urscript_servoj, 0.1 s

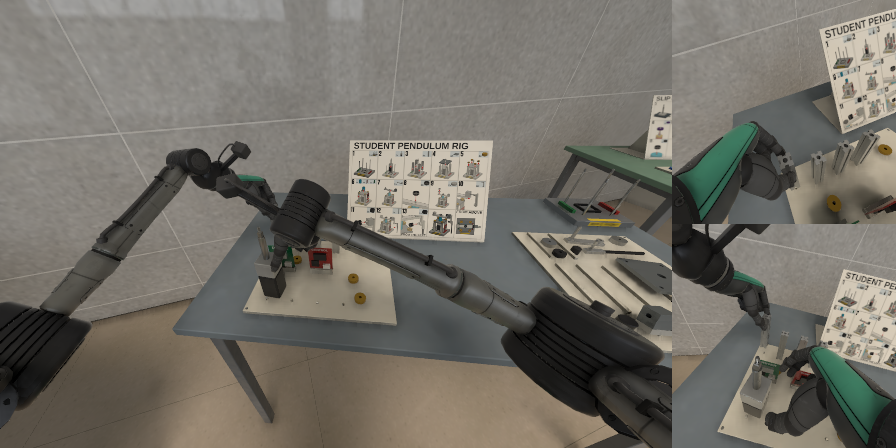R joints 81 6 -66 98 31 -87 91, 535 161 901, 5 42 -90, 99 -12 0, 62, tips 15 8 124, 24 85 126, 6 85 125, -10 40 66, -21 39 60. L joints 70 40 -31 77 64 -72 24, 694 240 900, 0 -42 -91, -100 1 0, 6, tips 15 -31 124, 15 -61 126, 7 -45 63, -11 -43 56, -22 -42 51. Torso joints 155. Base. Head 6 21. Camera 202 10 1211, 82 10 -57, 10 -99 -3
servoj([1.4076, 0.1012, -1.1569, 1.7056, 0.5468, -1.5242, 1.5896]) # right
rq_move(91) # right
set_thumb([0.015, 0.008, 0.124]) # right
set_index([0.024, 0.085, 0.126]) # right
set_middle([0.006, 0.085, 0.125]) # right
set_ring([-0.010, 0.040, 0.066]) # right
set_little([-0.021, 0.039, 0.060]) # right
servoj([1.2246, 0.6923, -0.5470, 1.3370, 1.1252, -1.2510, 0.4137]) # left
rq_move(238) # left
set_thumb([0.015, -0.031, 0.124]) # left
set_index([0.015, -0.061, 0.126]) # left
set_middle([0.007, -0.045, 0.063]) # left
set_ring([-0.011, -0.043, 0.056]) # left
set_little([-0.022, -0.042, 0.051]) # left
set_torso([0.155])
set_base([0.000, 0.000, 0.0000])
set_head([0.1073, 0.3618])

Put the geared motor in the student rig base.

servoj([1.4042, 0.0863, -1.1651, 1.6881, 0.5361, -1.5161, 1.5936]) # right
rq_move(90) # right
set_index([0.024, 0.086, 0.126]) # right
set_middle([0.007, 0.086, 0.125]) # right
set_ring([-0.009, 0.041, 0.066]) # right
rq_move(255) # left
set_thumb([0.017, -0.048, 0.119]) # left
set_index([0.018, -0.044, 0.120]) # left
set_little([-0.022, -0.042, 0.050]) # left
